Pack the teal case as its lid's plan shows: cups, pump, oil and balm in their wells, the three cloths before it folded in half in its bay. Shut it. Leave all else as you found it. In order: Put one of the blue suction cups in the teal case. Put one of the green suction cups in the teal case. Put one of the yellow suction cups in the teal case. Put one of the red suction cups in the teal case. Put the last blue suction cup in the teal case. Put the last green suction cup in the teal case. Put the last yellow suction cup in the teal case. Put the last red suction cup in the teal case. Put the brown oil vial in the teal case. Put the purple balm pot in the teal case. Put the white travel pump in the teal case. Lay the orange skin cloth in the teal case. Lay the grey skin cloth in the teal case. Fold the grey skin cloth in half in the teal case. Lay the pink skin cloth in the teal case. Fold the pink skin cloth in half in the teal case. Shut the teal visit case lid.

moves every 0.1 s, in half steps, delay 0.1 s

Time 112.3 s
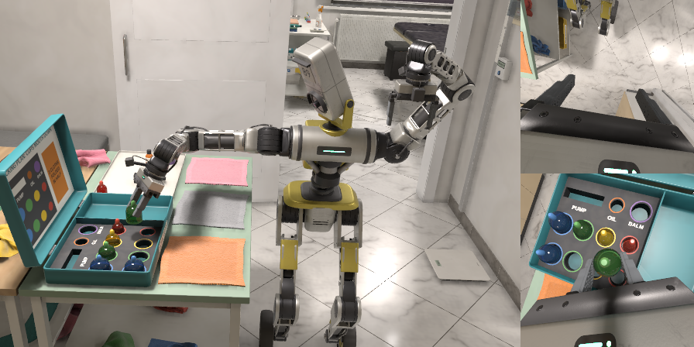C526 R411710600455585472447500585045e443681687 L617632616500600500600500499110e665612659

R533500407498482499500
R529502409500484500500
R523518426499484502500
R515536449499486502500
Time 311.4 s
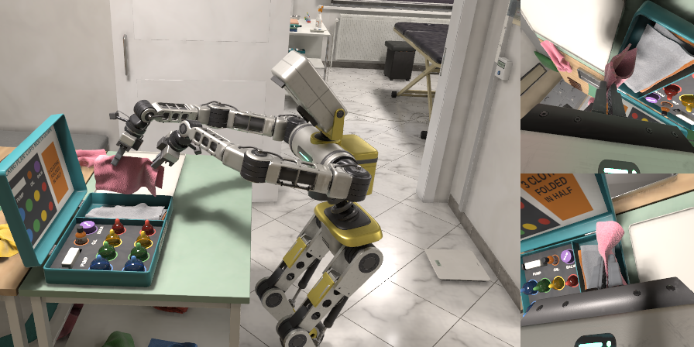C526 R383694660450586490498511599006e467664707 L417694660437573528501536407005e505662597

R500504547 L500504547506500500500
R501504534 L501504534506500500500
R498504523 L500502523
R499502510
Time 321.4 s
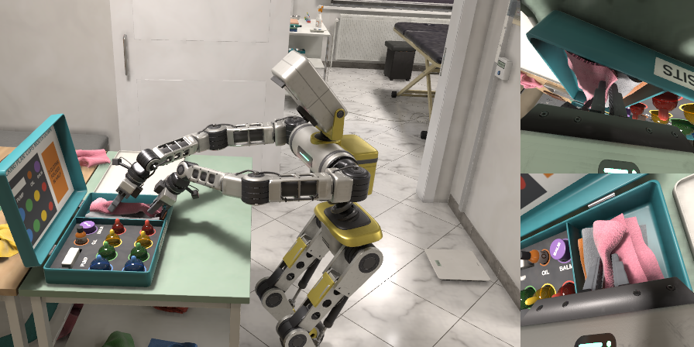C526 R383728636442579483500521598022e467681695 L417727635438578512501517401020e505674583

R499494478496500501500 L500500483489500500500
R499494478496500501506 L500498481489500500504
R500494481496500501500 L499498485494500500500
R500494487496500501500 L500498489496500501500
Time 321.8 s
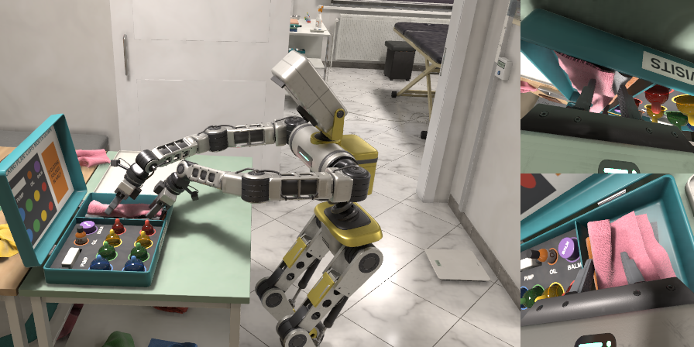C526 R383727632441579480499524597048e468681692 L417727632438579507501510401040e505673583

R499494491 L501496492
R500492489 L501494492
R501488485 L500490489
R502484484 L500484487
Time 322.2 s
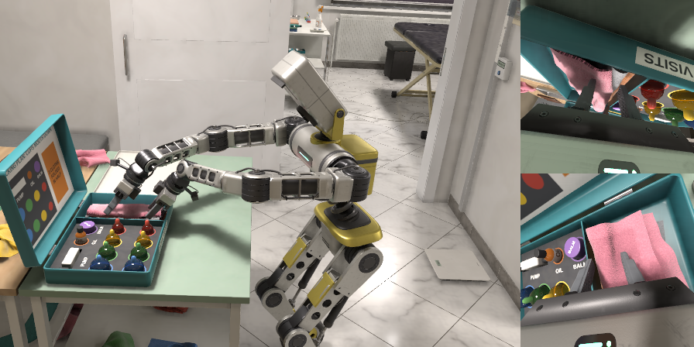C526 R383725629441578479499525597048e468680690 L417726630438578506501509400040e506672581

R501478485 L500478487
R500474487 L499474491
R501470492 L501472496
R501472496 L503472499
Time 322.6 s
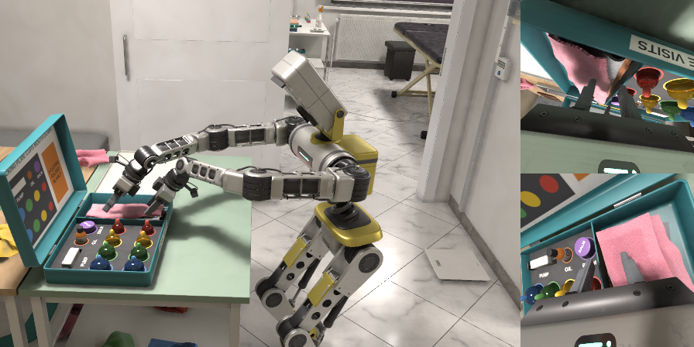C526 R383720627441578479500525597048e468678687 L417720628438578506501509400040e506669579

R501482498 L501482498
L500494500
R500500500
hold
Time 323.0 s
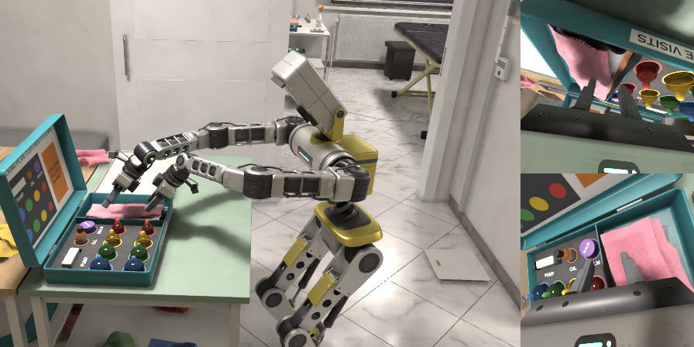C526 R383717627441578479500525597048e468676687 L417718628438578506501509400040e506667579

hold
hold
R500498500 L500496500
R500488500e499484502 L500488500e497492501
R500472500e499468502 L500474500e497478501
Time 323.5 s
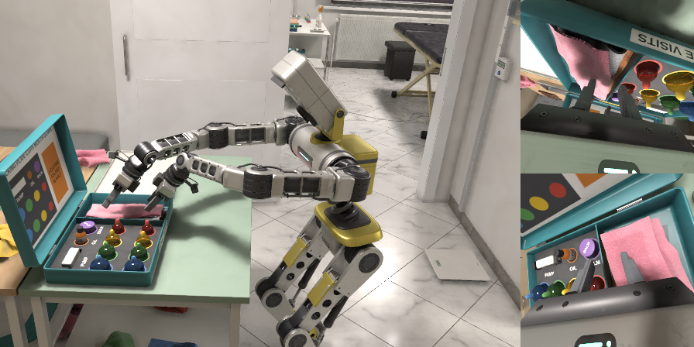C526 R383717626441578479500525597048e468676687 L417717628438578506501509400040e506667579

R500460500e500460500 L500462500e500466500
R500454500e501458498 L501452498e500458500
R500458500e500464500 L499458497e500462500
R500466500e500468500 L500466500e500466500
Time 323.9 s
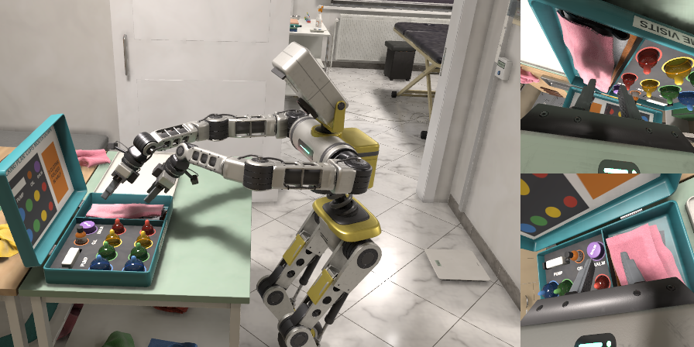C526 R383708627441578479500525597048e468668687 L417708628438578506501509400040e506660579

R500468500e500464500 L500466500e497468501
R500462500e500460500 L500462500e498462499
R500456500e500458500 L500458500e499456502
R500462500e500462500 L500460500e499460502
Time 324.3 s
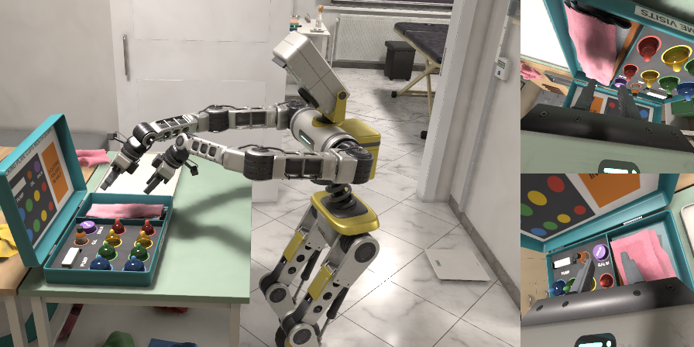C526 R383698626441578479499525597048e468658687 L417699628438578506501509400040e506650579

R500470500e500468500 L500470500e498468499
R500466500e500464500 L500466500e498464499
R500458500e500458500 L500458500e500458500
R500458500e500458500 L500458500e500458500
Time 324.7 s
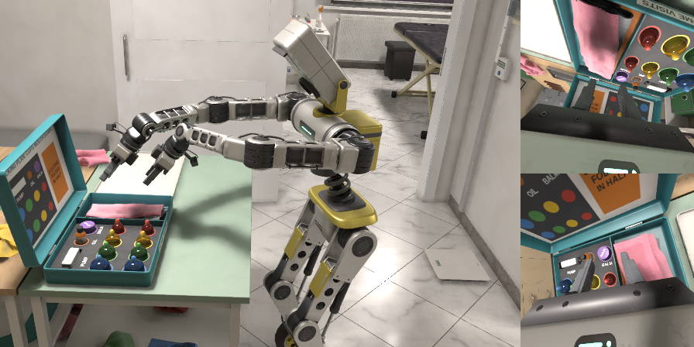C526 R383690626441578479499525597048e468650687 L417691628438578506501509400040e506642579

R500460500e500460500 L500460500e500460500
R500464500e500462500 L500466500e500462500
R500474500e499468502 L500476500e497468501
R500488500 L500488500
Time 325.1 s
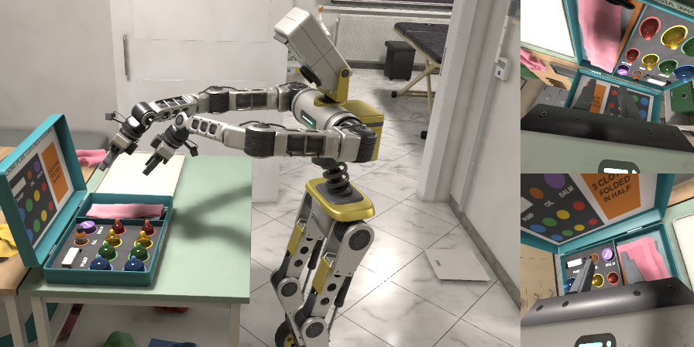C526 R383683627441578479499525597048e468643687 L417684628438578506501509400040e506635579

hold
L500500500
hold
hold
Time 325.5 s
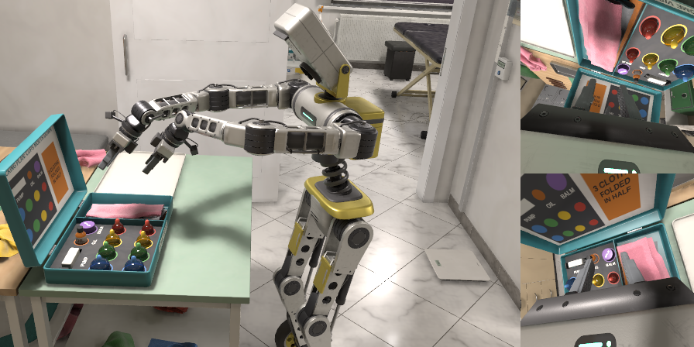C526 R383683627441578479500525597048e468641687 L417683628438578506501509400040e506633579

R500494500506494502512 L513498494499500497520
R500488500511490504500 L526498486499498496500
R500484500516488503500 L536496481499498496500
R502484501518486504500 L540496482499498496500
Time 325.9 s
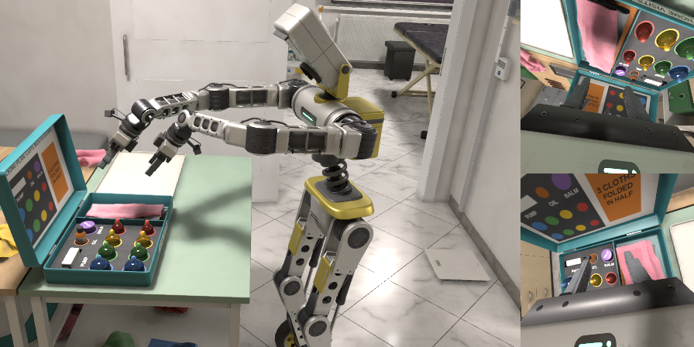C526 R383680627441578481493518598060e469640686 L422683625440580505502508400060e508631574

R501482503519484507500 L543498479500498494500
R499480504521482507500 L546498478498498493500
R499478502523482506500 L550496478499498491500
R502478501525482507500 L555496477499498491500
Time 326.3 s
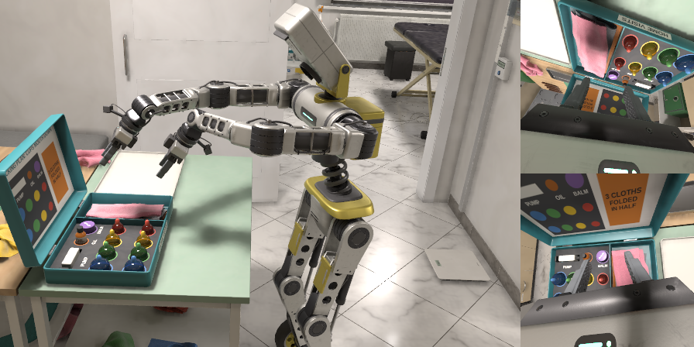C526 R383676627439578486480502598060e469637684 L432682621444583504504507400060e512629566

R502476501524480509500 L556496473499496491500
R502476501524478509500 L559496472499496491500
R499476504527478508500 L561496473499498491500
R499474502529478508500 L561496471499498491500
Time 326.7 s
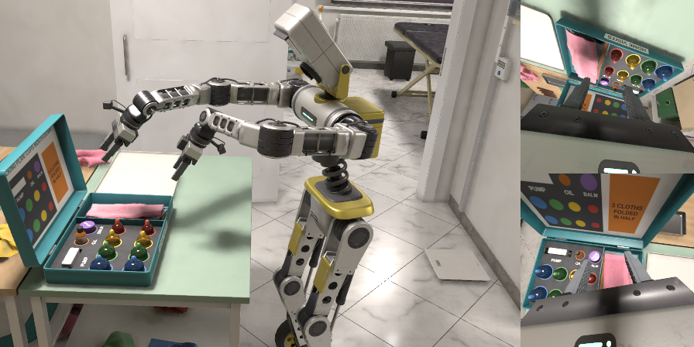C526 R383672627437577490467484593060e469635683 L443681616448586502507506400060e516626559

R500474500528478510500 L564496470499496491500
R501474503528476510500 L564496470499496491500
R501474503529476508500 L564494470499496491500
R499472502529476508500 L566496470500496489500
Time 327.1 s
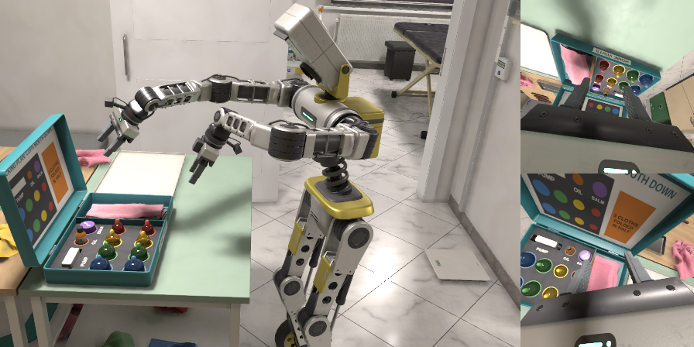C526 R383666628433574495453462580060e470631683 L457680609454589500510505401060e522624551

R500472500529476508500 L566496470500498489500
R501474503528478510500 L564496470499498491500
R501474503528478510500 L564496470499496491500
R499474502529478508500 L564496470499496491500
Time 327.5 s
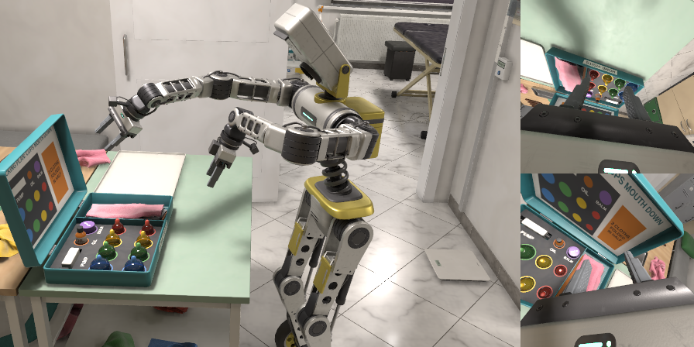C526 R383660628428569499444443560060e470628683 L472679602460592499512504401060e531623543

R499476502527478508500 L561496473499498491500
R499476502526478509500 L559496472499498491500
R499476504524478509500 L556496473499496491500
R502478501523480506500 L556496475499496491500
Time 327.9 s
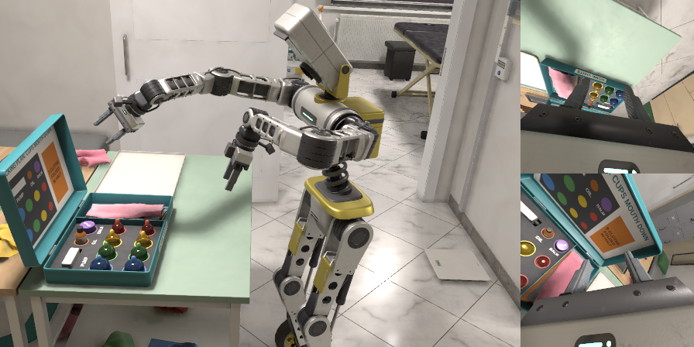C526 R383654629423564500440427533060e470624685 L487678595466594497515502401060e542622535

R502478501523482506500 L551496476499498491500
R499480502523482508500 L549498477498498493500
R499482502519484507500 L545498480498498493500e535494485
R499482502518486504500 L541498481498498493500
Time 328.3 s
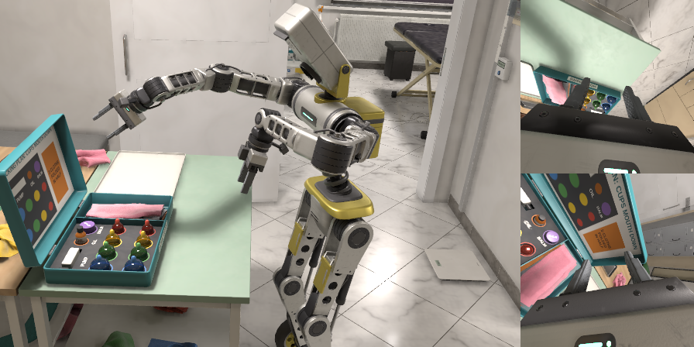C526 R383650629420560500441421513060e470622687 L497677590471596496517501401060e550622531

R502484501516486503500 L536498483500498494500
R500488500513488505500 L531498485499498496500
R500494500508494503500 L518498492
hold
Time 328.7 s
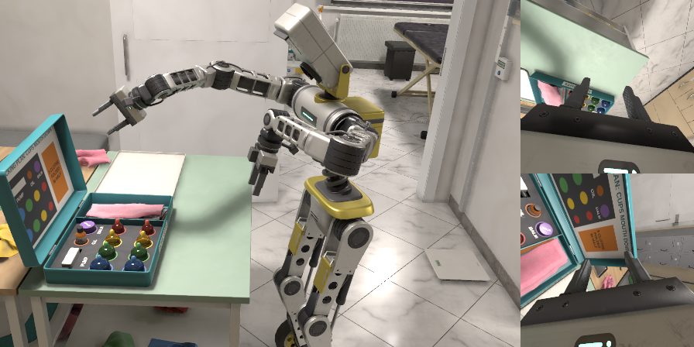C526 R383647629418558499442418500060e470620688 L504677587474597495518500402060e555622529

R500500500500500500500
hold
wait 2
R499500502
R499500504 B500500501
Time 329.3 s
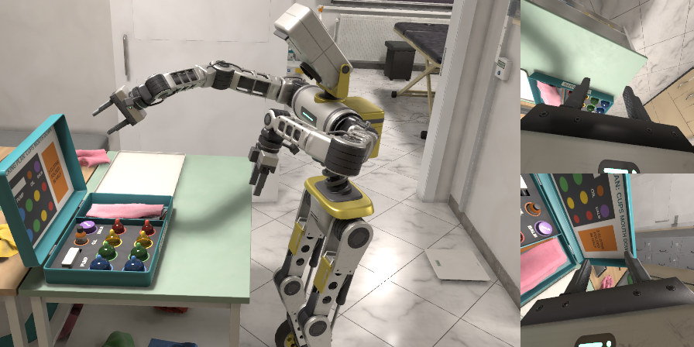C526 R383647629418558499442418500060e470620688 L504677587474597495518500402060e556622529

R499500504 L501500498 B500500503
R501500504500502500500 L503500497500498500500 B500500505
R500500506 B500500506
R498500510 L503500497 B500500507
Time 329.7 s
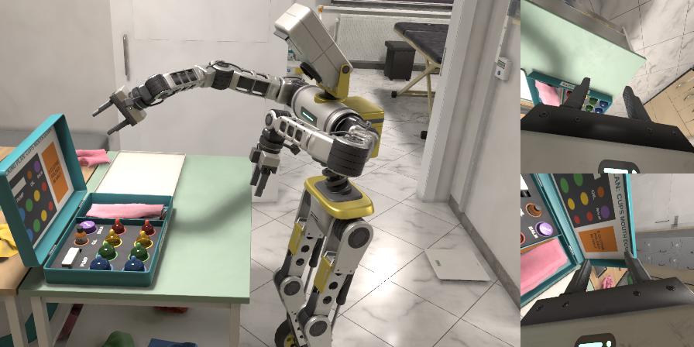C526 R384647628418558499442418500060e470620687 L505677586475597494520500402060e558622528

R496500516500502500500 L503500497 B500500508
R497500518500504500500 L503500497500498500500 B500500510
R498500521 L503500497 B500500512
R497500525500504500500 L503500497 B500500513
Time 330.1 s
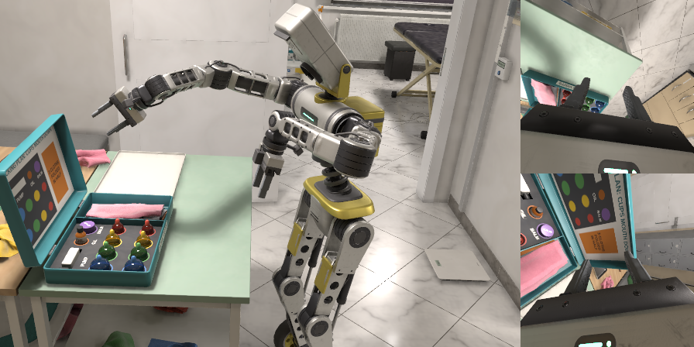C526 R384647626418558498442418499060e468620687 L508677583475597493524500403060e563622528

R495500528500504500500 B500500514
R495500533500504500500 L503500499500498500500 B500500515
R496500535500506500500 L503500497 B500500516
R494500539500506500500 B500500517
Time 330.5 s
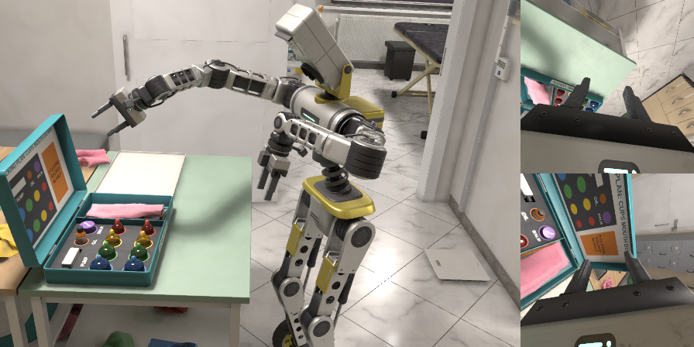C526 R384647625418558497442418499060e467620688 L511677581475597492529500404060e567623527

R495500540500506500500 L502500496 B500500518
R495500544500508500500 L504500497 B500500519
R493500546500508500500 L504500497500498500500 B500500520
R492500547500508500500 B500500521
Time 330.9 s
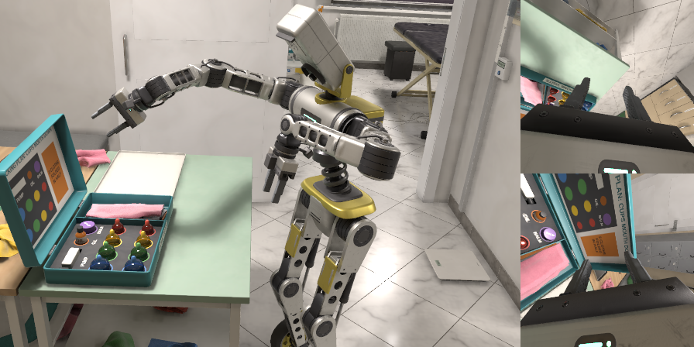C526 R384647623418558497442418498060e463619688 L517677576476597491535500406060e578623527

R492500550500508500500 L503500499 B500500522
R492500552500508500500 L503500499 B500500523
R491500555500508500500 B500500523
R491500558501508498500 L501500498 B500500523
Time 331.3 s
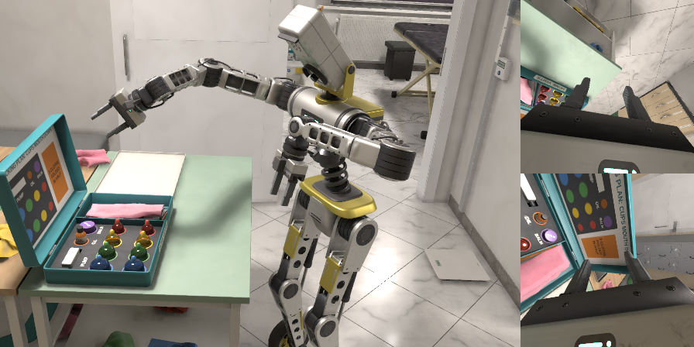C526 R385647621418557496443418498060e460619689 L523677573476597489542500409060e587623528

R491500560501510498500 B500500524
R491500561500510500500 L502500501500498500500 B500500524
R491500559500508500500 L502500501 B500500524
R491500562500510500500 B500500524
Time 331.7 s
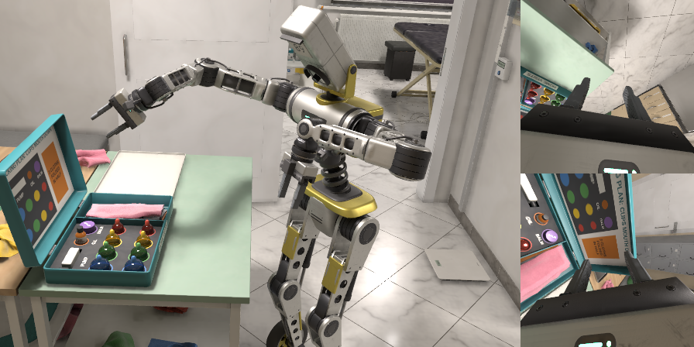C526 R385647621419558496442418497060e457619690 L529677569477597487549500413060e596623529

R490500562500510500500 L501500498 B500500525
R490500560500510500500 B500500525
R490500561502510501500 B500500524
R489500564500510500500 B500500524
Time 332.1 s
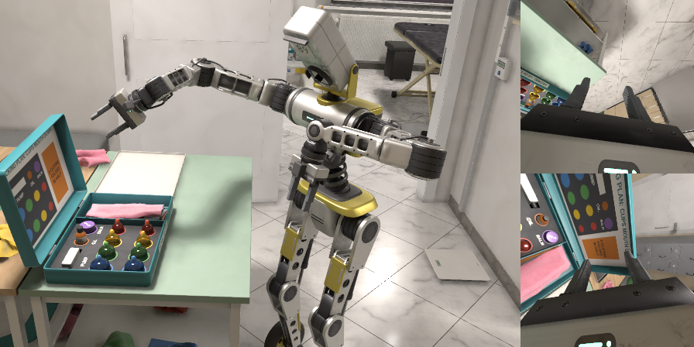C526 R385647620418558496442418497060e455620690 L535677566478597486555500416060e604623531

R489500565500510500500e503496542 L499500502 B500500524
R491500561500510500500 B500500523
R491500560500508500500 L497500500 B500500522
R490500560500508500500 B500500522
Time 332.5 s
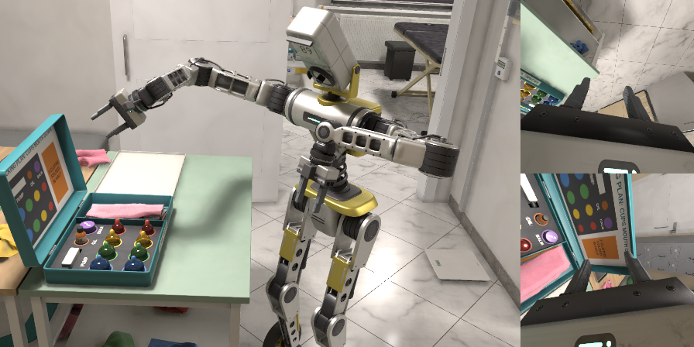C526 R385647621418557496443418497060e452620692 L542677564479597484561500421060e614623534

R491500558500510500500 B500500522
R491500554500510500500 B500500521
R490500553501508499500 L500500500500502500500 B500500520
R491500555501508499500 L497500500 B500500519
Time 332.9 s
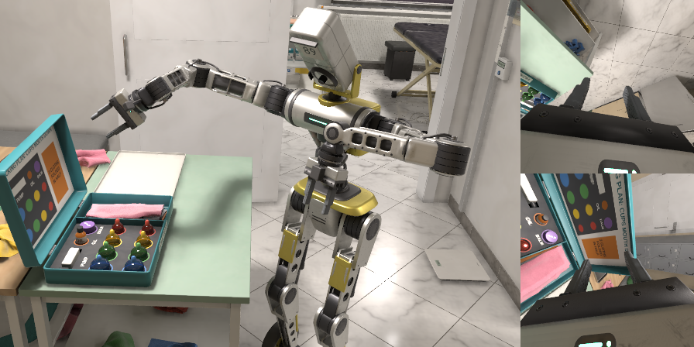C526 R385647621418558496443418498060e450621692 L547677562480597483566500425060e620623536

R493500552500508500500 L496500501 B500500518
R492500549500508500500 B500500517
R492500546500508500500 L497500500 B500500516
R491500543500506500500 L496500501500502500500 B500500515
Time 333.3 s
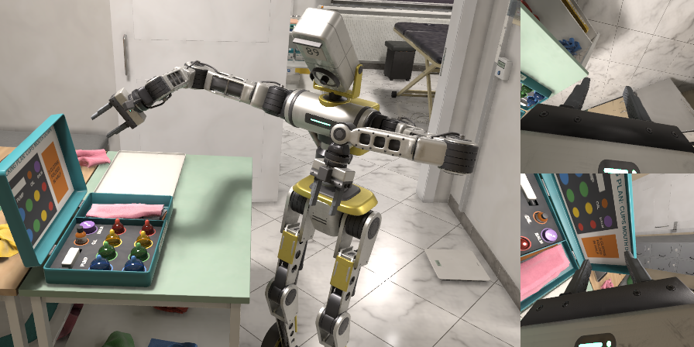C526 R385647622418558497442418498060e449623693 L552677561481597482570500428060e627623540

R494500541500506500500 B500500514
R495500539500506500500 L496500501 B500500512
R495500536500506500500 B500500511
R494500532500506500500 L496500501500502500500 B500500510
